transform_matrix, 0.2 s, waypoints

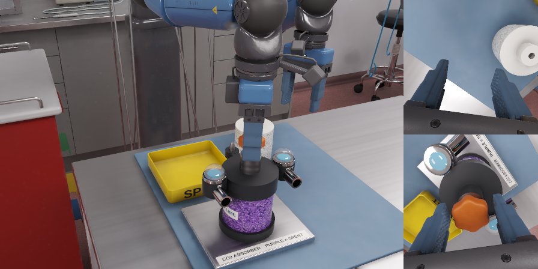R 687 -111 194, 0 0 -100, 85 -52 0, 58. L 534 107 164, 6 -10 -99, -90 -44 -2, 58. Base. Camera 1210 -449 555, -79 37 -49, 42 91 0
right matrix: 0.520 0.854 0.000 0.687 0.854 -0.520 -0.001 -0.111 -0.001 0.000 -1.000 0.194; gripper: 0.058
left matrix: 0.431 -0.900 0.064 0.534 -0.895 -0.435 -0.096 0.107 0.114 -0.016 -0.993 0.164; gripper: 0.058
base: 0.000 0.000 0.000

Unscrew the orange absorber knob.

right matrix: 0.518 0.855 -0.001 0.687 0.855 -0.518 -0.001 -0.111 -0.001 0.000 -1.000 0.194; gripper: 0.028
